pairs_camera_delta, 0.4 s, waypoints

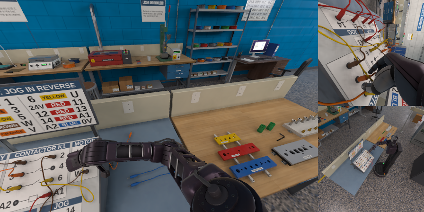R -319 229 497, -27 23 94, -89 32 -33, 14, tips 13 20 105, 13 58 105, 5 37 63, -9 34 55, -18 32 50. Base. Head -43 35. Camera 670, 0 -82 -58

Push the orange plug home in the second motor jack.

position x=+11 y=-7 z=-3 rotation rx=-0.1 ry=-0.4 rz=-0.3 grip=+1 thumb thumb_x=+0 thumb_y=+0 thumb_z=+0 index index_x=-1 index_y=+1 index_z=+0 middle middle_x=+0 middle_y=+0 middle_z=+1 little little_x=+0 little_y=+0 little_z=+0 | base forward=+0 left=+0 turn_left=+0.0 | head pan=+0.2 tilt=+0.1
